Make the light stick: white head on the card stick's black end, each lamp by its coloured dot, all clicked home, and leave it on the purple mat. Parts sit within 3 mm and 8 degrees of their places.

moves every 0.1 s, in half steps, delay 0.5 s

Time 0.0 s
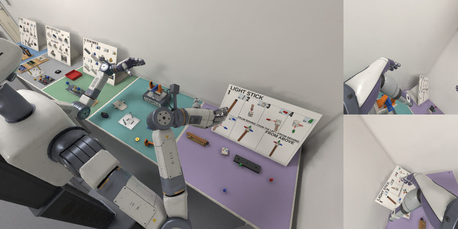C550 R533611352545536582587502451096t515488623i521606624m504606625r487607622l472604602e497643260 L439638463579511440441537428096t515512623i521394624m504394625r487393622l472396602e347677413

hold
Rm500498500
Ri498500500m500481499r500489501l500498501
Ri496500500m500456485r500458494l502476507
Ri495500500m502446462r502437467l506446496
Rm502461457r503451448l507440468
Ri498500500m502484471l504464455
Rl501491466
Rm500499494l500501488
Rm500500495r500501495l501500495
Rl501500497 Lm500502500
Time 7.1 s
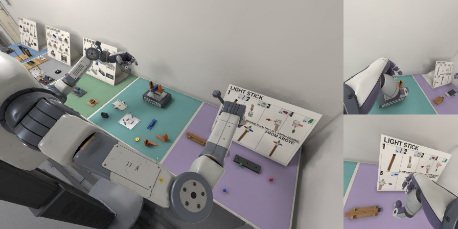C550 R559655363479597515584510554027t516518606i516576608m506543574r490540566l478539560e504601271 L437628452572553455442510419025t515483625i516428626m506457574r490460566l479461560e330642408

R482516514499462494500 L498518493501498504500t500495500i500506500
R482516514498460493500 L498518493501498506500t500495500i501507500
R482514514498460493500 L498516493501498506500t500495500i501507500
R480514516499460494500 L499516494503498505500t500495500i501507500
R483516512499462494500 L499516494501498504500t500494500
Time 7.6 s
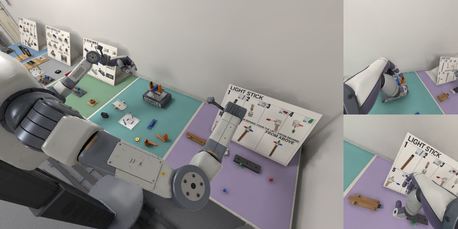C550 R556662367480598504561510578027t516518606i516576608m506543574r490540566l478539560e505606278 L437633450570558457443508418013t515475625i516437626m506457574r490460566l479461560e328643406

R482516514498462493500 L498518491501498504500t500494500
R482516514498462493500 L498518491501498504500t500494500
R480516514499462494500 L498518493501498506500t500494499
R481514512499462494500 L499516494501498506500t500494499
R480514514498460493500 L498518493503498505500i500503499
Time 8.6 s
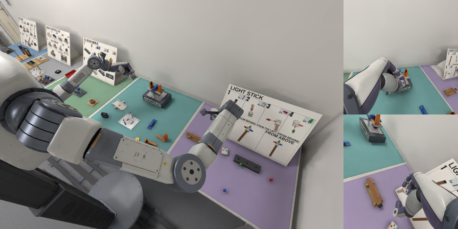C550 R546670373494599491496509600027t516518606i516576608m506543574r490540566l478539560e504612288 L436643446565565461446504416000t515460624i517448626m506457574r490460566l479461560e327645402

R483514512498462493500 L498518493501498504500i501504499r500499498
R480514514498462493500 L498518493501498504500t500496499i500501500m500499500r500499500
R473514516499462494500 L498520493502496507500m500500502r500500501l500501501
R464514520503462497500 L498524489502496507500t501494498i501503499
R450512527509462498500 L497532487502496507500i501503499m500500501
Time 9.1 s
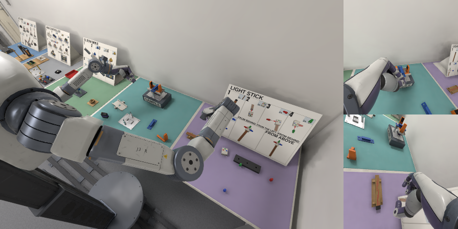C550 R542674377504599490462511592027t516518606i516576608m506543574r490540566l478539560e504614296 L435648444563568463447503415000t515461625i517450625m506457570r490460562l479460556e326646400

R438510535513464499500 L497538485504496509500t501495498i501502499
R429510539515466497500 L496542481504496509500t500497499i500500499r500500501l500500501
R424510541517466498500 L496546481504496509500t500497499i500499500m500500501r500500502
R422510541518464500500e487516509 L496546481504496509500m500500502l500500502
R424510541518464502500 L496546481504496509500
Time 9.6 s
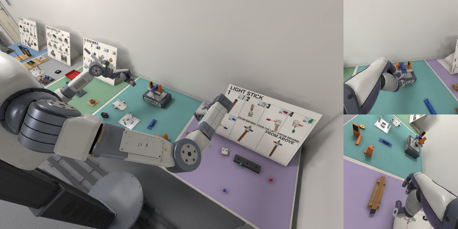C550 R535678382513599493434514574027t516518606i516576608m506543574r490540566l478539560e503616303 L434653442560572466450502414000t515461625i517450625m506457570r490459562l479461556e326648397

R426508544516464500500 L498546483504494509500
R424510541516466500500 L498548483504494509500m500500501r500500501
R427508540516466500500 L498544483504496509500
R433508538516470502500 L496540483504496509500
R448506529512476501500 L497530487502496507500
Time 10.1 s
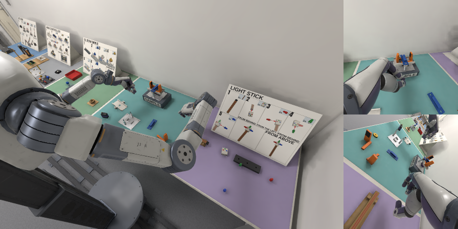C550 R516681393513598512414506550027t516518606i516576608m506543574r490540566l478539560e500621305 L433665438555578471453501412000t515462625i518451625m506456572r490459564l478461558e325650391

R465506518508484500500 L498522491501498504500
R483502510 L499510496
R495500503502498500500
Lt500497499
hold
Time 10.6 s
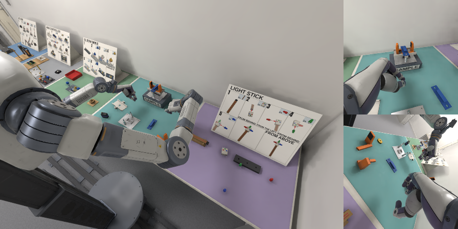C550 R497683404507595529403500523027t516518606i516576608m506543574r490540566l478539560e495626311 L432677433550583476456500410000t515462625i518451625m506456573r490459565l478461558e325652384

hold
hold
Lt500496499 B500495499
Ll501500500 B500486497
Lm500500499 B500474494
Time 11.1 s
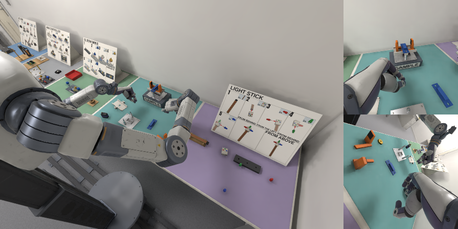C550 R494683406506594533402500518027t516518606i516576608m506543574r490540566l478539560e493627313 L432678433549584476457500410000t515462625i518451625m506456573r490459565l478461558e325653382

B500462490
L507500496501500502500 B500451488
R505502497 B501444487
B502439486
Li500498500m500500501 B503437484
B503435484
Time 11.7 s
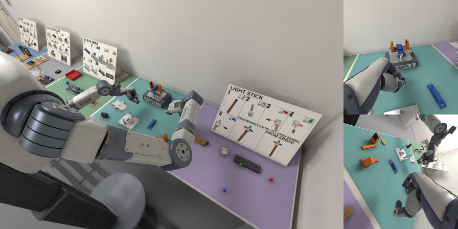C550 R501683400507594532402500519027t516518606i516576608m506543574r490540566l478539560e498627309 L439678428549583476456500410000t515462625i518451625m506456572r491459565l479461558e331653380

B503437485
B505441486
B505446487
B504454488
B504464491
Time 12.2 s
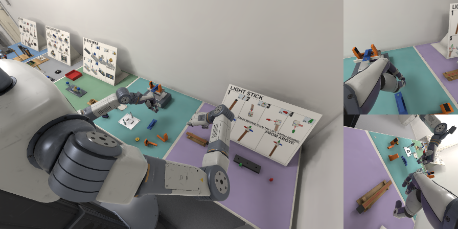C550 R533683376508594532403500525027t516518606i516576608m506543574r490540566l478539560e523627286 L473679407547584473451500413000t515462625i518451625m506456573r491459565l479461558e360653366

Lt500497498 B503475494
B501487497
Lt500496499i500499500
Lt500494498i500500499m500500498r499500498l500500499
Lm500500497r499500497l500500498
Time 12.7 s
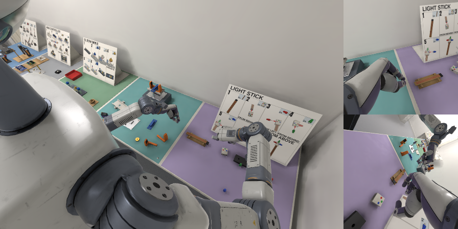C550 R562683354509594532404500529027t516518606i516576608m506543574r490540566l478539560e549627263 L504679388545584471447500416000t515462625i518451625m506456573r491459565l479461558e390653351

Lt500495499
Lt500495499m500500498l500500498
Lr500499499
Lt500496498i500498500
Lm500500501l501500500
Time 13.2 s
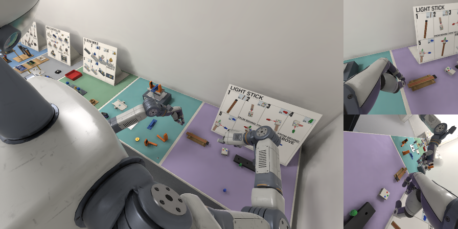C550 R566683350510594531405500530027t516518606i516576608m506543574r490540566l478539560e554627258 L508678385546584471446500416000t514462624i518451625m506456572r490459564l479461558e396653348

Lr500500501l501500501
Lt500495499i500499500m501500500r500501500
R500506500 Lm500500499r500500499l500499500
R497536505 Ll500499499
R493566511 Lm500500499
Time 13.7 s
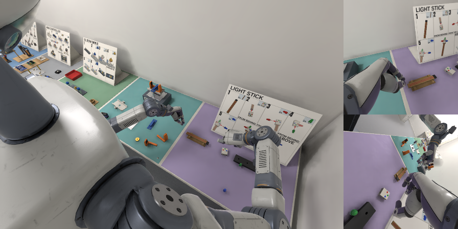C550 R566683350510594531405500530027t516518606i516576608m506543574r490540566l478539560e554627258 L508679384545584471446500416000t514462624i518451625m506456569r490459561l478461556e396653348

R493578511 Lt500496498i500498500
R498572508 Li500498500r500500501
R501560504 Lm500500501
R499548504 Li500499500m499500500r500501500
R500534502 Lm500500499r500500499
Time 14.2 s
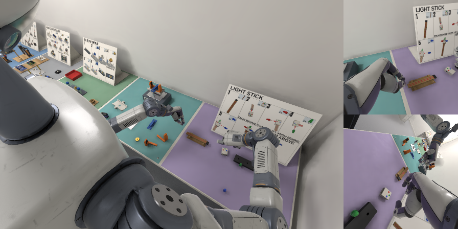C550 R566688350510594531405500530027t516518606i516576608m506543574r490540566l478539560e553628259 L508678384545584471446500416000t514462624i518451625m506456569r490459561l479460555e396653348

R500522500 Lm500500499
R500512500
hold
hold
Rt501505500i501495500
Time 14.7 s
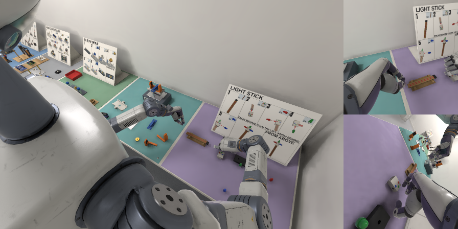C550 R565704352510594531405500530027t516518606i516576608m506543574r490540566l478539560e548632266 L508678384545584471446500416000t514462624i518451625m506456569r490459561l479460555e396653348

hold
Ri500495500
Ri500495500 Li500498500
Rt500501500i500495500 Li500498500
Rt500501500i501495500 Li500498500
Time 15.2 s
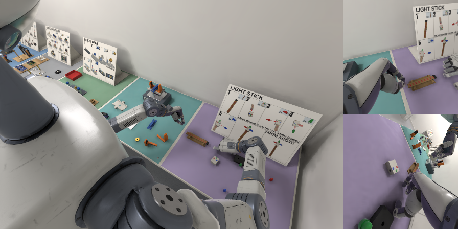C550 R565706352510594531405500530027t516518606i516576608m506543574r490540566l478539560e547633268 L508678384545584471446500416000t514462624i518451625m506456568r490459561l479460555e396653348

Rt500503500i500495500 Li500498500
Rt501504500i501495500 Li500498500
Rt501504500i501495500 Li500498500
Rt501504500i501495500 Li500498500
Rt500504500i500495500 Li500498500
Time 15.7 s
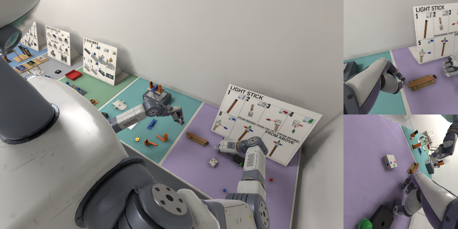C550 R565706352510594531405500530017t517523606i517567608m506543574r490540566l478539560e547633268 L508678384545584471446500416000t514462624i518451625m506456568r490459561l479460555e396653348

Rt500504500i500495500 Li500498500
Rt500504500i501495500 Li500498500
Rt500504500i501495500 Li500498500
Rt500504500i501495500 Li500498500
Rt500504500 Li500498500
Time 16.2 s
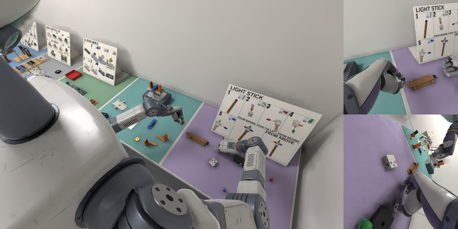C550 R565706352510594531405500530008t518529606i518560608m506543574r490540566l478539560e547633268 L508679384545584471446500416000t514462624i518451625m506456568r490459561l479460555e396653348

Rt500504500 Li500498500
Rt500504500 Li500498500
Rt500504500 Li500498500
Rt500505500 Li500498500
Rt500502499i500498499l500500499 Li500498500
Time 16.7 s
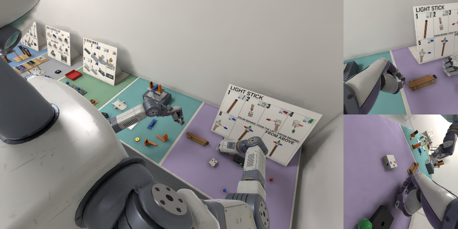C550 R565706352510594531405500530000t518535607i520552608m506543574r490540566l478539560e547633268 L508678384545584471446500416000t514462624i518451625m506456568r490459561l479460555e396653348

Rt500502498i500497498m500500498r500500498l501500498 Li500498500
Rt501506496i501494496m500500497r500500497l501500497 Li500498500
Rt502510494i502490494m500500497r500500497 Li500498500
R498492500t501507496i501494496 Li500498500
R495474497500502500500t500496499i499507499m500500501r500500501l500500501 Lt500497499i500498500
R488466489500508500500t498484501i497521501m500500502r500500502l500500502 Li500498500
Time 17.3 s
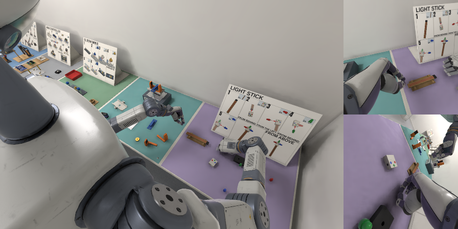C550 R566706352510594531405500530000t517540607i520552608m506543574r490540566l478539560e547633268 L508678384545584471446500416000t514462624i519451625m506456568r490459561l479460555e396653348

R480466481500516500500t498479502i497524501m500500502 Li500498500
R470474472500524500500t499483501i498518501m500500502r500500502l500500502 Li500498500
R461478466500530500500t500491500 Li500498500
R455482463500532502500t501496499 Li500498500
R455480463500532502500t500499499 Li500498500
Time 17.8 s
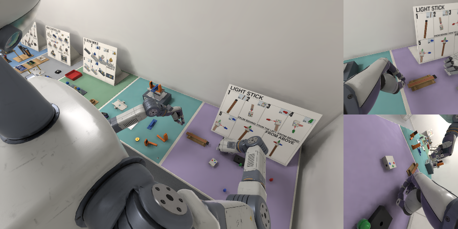C550 R565704352510594531405500531000t517540606i519552607m506544571r490540563l479539557e548632266 L508679384545584471446500416000t514462624i519451625m506456568r490459561l479460555e396653348

R457482463500532500500e491494426 Li500498500
R459484464500532500500 Lt501496499i500498500
R464486469500526500500 Li500498500
R474488479502518500500 Li500498500
R484494488501510502500 Li500498500
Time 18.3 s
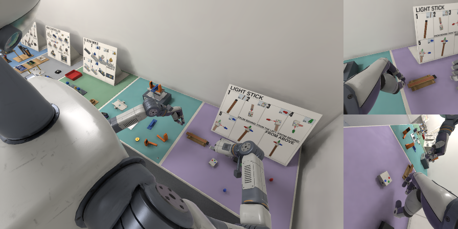C550 R557697345517595528414500551027t516518607i516576608m506543574r490540566l479539560e547634247 L508678384546584471446500416000t514462624i519451625m506456568r490459561l479460555e396653348

R495498495500504502500 Li500498500
Li500498500
Li500498500
Li500498500
Li500498500
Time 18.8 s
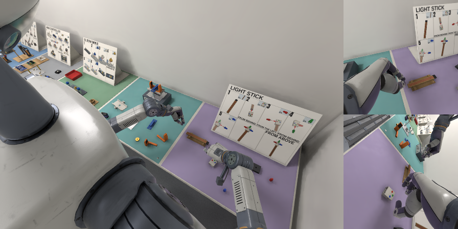C550 R547693336523594523429500570027t516518606i516577608m506543574r490540566l479539560e544633231 L508678384546584471446500416000t514462624i519451625m506456568r490459561l479460555e396653348

Li500498500
Li500498500
Li500498500
Li500498500
R500504500 Li500498500
R500524502500502500500 Li500498500
R501546502 Li500498500
R501554502500502498500 Li500498500
R501550502 Li500498500
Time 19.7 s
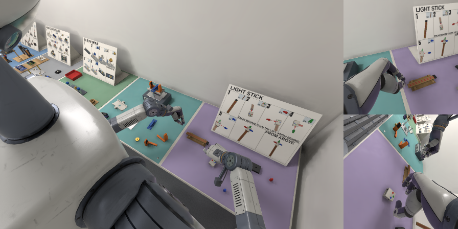C550 R547693335523595523430500571027t516518606i516577608m506543574r490540566l479539560e543633230 L508679384545584471446500416000t514462624i519451625m506456568r490459561l479460555e396653348

R500536502 Li500498500
R500524500 Li500498500
R500512500 Li500498500
R500506500 Li500498500
Li500498500
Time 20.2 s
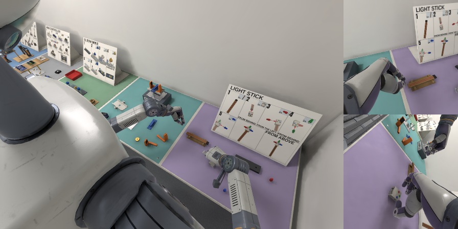C550 R547702336524595523431500572027t516518606i516577608m506543574r490540566l479539560e541635232 L508679384545584471446500416000t514462624i519451625m506456568r490459561l479460555e396653348

Li500498500
Rt501504500i500495500 Li500498500
Li500498500
Rt501504500i501495500 Li500498500
Ri501495500 Li500498500
Ri501495500 Li500498500
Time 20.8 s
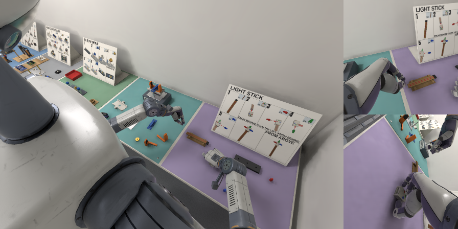C550 R547706336524594523431500572027t516518606i516576608m506543574r490540566l479539560e540637233 L508678384545584471446500416000t514462624i519451625m506456568r490459561l479460555e396653348

Rt500501500i500495500 Li500498500
Rt499496500i500495500 Li500498500
Ri500495500 Li500498500
Rt500505499i501496498r500500499l500500499 Li500498500
Rt501513497i501493495m500500497r500500497l500500497 Li500498500
